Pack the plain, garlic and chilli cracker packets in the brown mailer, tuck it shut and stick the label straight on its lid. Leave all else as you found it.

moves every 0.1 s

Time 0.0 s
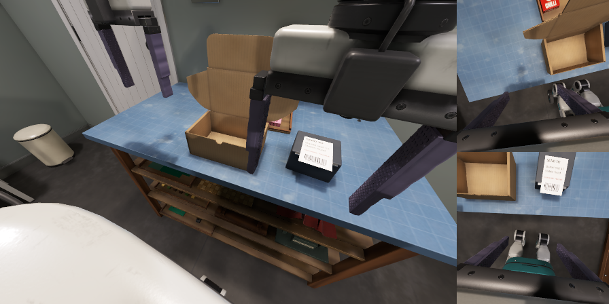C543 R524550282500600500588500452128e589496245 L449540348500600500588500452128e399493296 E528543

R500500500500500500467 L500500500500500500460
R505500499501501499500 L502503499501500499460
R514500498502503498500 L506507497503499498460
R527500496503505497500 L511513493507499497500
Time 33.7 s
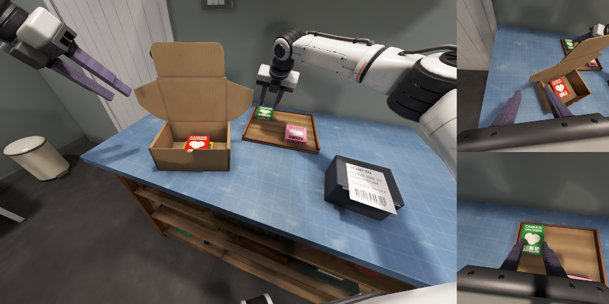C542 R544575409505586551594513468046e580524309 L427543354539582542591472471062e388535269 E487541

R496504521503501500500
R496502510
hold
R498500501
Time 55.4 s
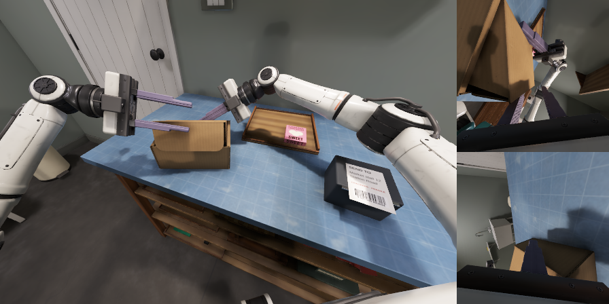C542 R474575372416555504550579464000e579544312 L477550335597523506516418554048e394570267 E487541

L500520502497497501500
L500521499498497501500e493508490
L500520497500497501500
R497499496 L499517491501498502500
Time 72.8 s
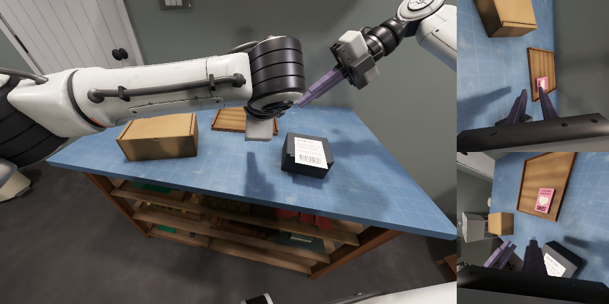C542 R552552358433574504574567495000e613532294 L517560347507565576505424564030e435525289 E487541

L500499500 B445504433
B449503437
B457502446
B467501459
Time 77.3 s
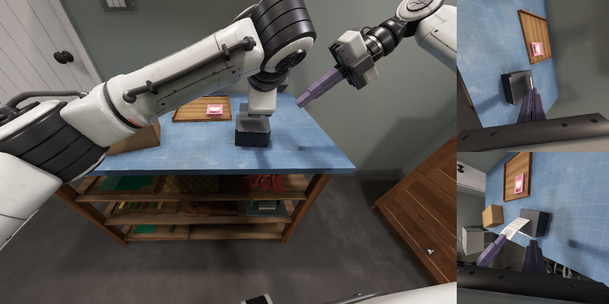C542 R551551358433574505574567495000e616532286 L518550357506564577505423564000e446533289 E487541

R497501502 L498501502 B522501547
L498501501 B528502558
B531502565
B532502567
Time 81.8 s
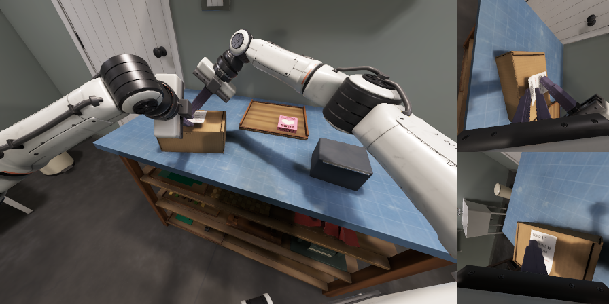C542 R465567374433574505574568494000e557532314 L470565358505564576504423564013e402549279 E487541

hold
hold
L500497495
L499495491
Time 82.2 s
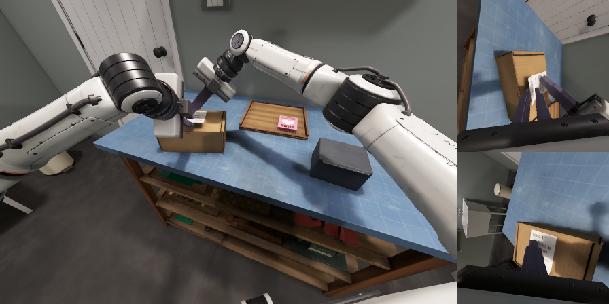C542 R465567374433574505574568494000e557532314 L470564357505564576504423564013e402549279 E487541

L498492488
R501504502 L498490487499500500500
R502500502 L494486490493501501500
R505495502 L487481495487502501537
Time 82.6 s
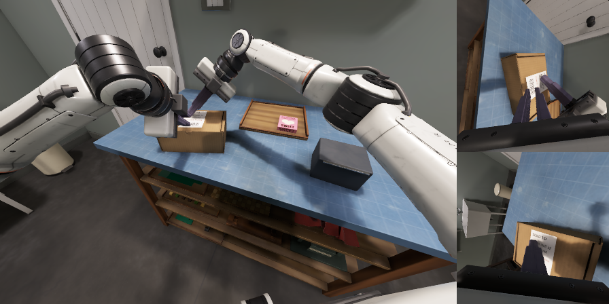C542 R465567374433574505574567494000e557532314 L468559351505567574504426567013e401546279 E487541

R513495500 L477475499484501501500
R519498498e521497500 L470474501484500501500
R514505499 L472479502488500501500
R505508500 L478486503494500501500
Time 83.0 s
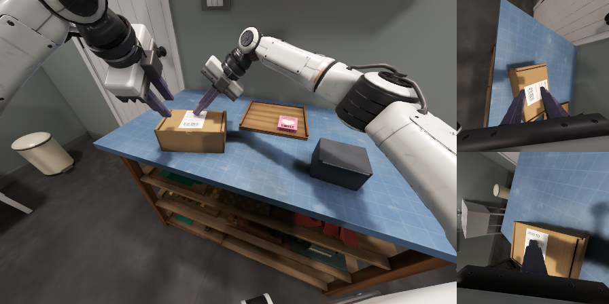C542 R471567374433574505574567494000e563532313 L457549351504582557506443582050e402536279 E487541

R500508499 L487494502498500500500
hold
R499500498
R496495494
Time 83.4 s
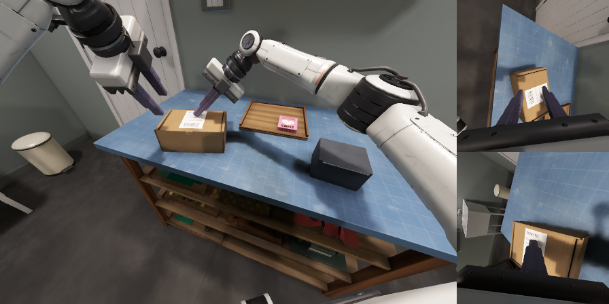C542 R471567374433574505574567494000e564532313 L454548352504583556506444583050e401535278 E487541

R486495481
R479499473
R484506480
R494509492
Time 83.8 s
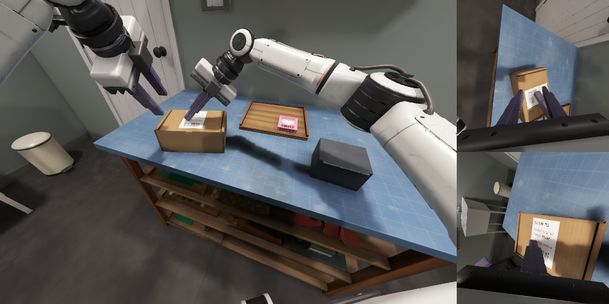C542 R465567366433574505574567495000e565532313 L454548352504583556506444583050e401535278 E487541

R499507498
hold
R502499499
R505494499
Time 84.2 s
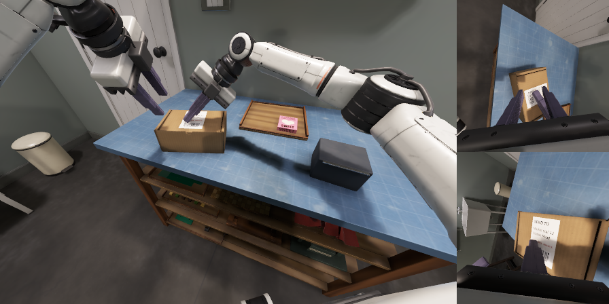C542 R465568365433574505574567494000e566532313 L454548352504583556506444583050e401535278 E487541

R512495499
R518499499e518498497
R515505500
R506508500500500500500
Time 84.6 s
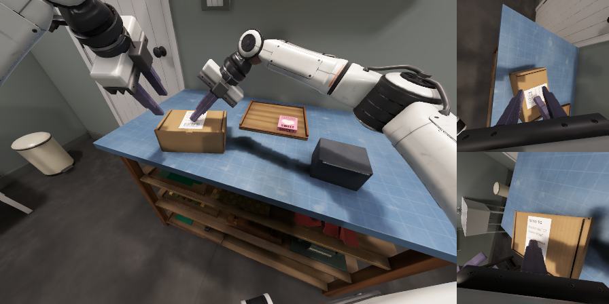C542 R471567365433574505574567494000e571532312 L454548352504583556506444583050e401535278 E487541

R501507500
R500505500
hold
hold
R501498500
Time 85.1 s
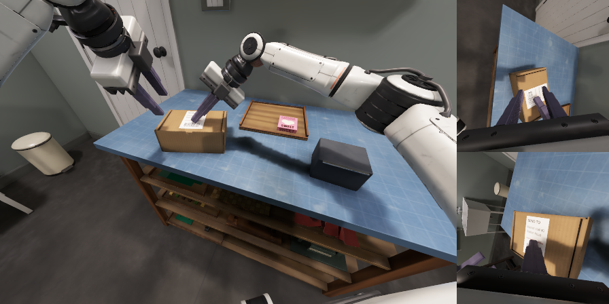C542 R471568365433574506574568495000e572532312 L454548352504583556506444583050e401535278 E487541

R504490499500500499540
R514479499500500500540
R526472498500500500540
R539474498500500500540
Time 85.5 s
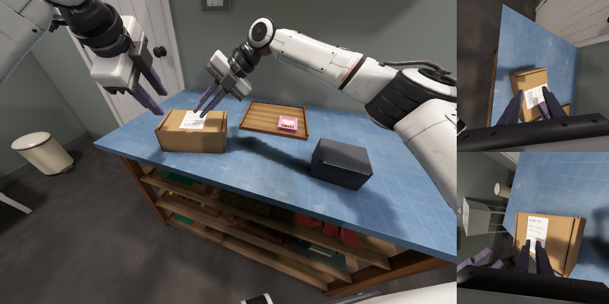C542 R477560364433574506574567494025e576529311 L454548352504583556506444583050e401535278 E487541

R546480497500500500525e532491490
R546483497
R539486497
R525491498
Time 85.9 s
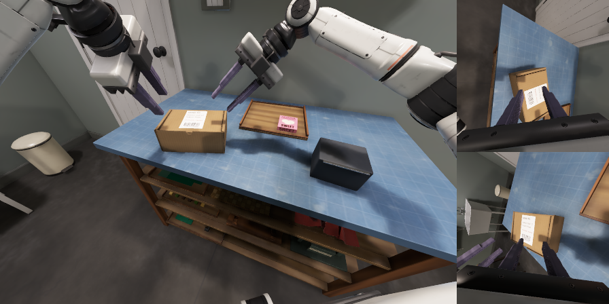C542 R496552363433574506574567494050e590527306 L454547352504583556506444583050e401535278 E487541

R513496499
hold
R501500500
hold
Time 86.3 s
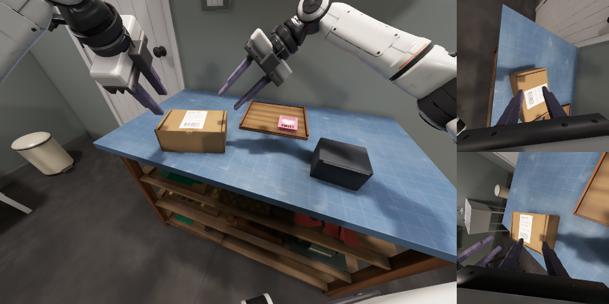C542 R500551362433574506574567495050e591527305 L454548352504583556506444583050e401535278 E487541

hold
hold
hold
hold
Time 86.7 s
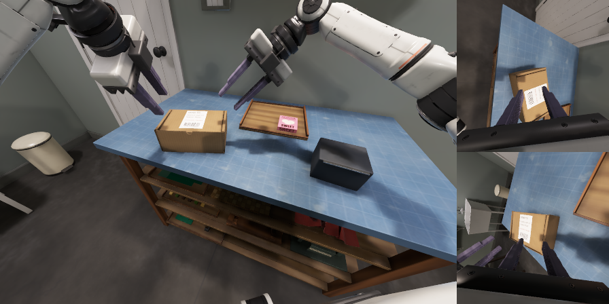C542 R500551362433574506574567494050e591527305 L454548352504583556506444583050e401535278 E487541

hold
hold
hold
hold
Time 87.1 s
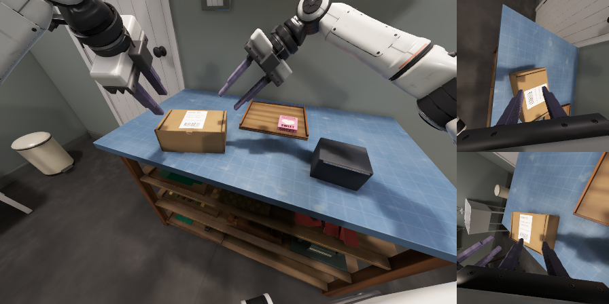C542 R500551362433574506574567494050e591527305 L454548352504583556506444583050e401535278 E487541

done
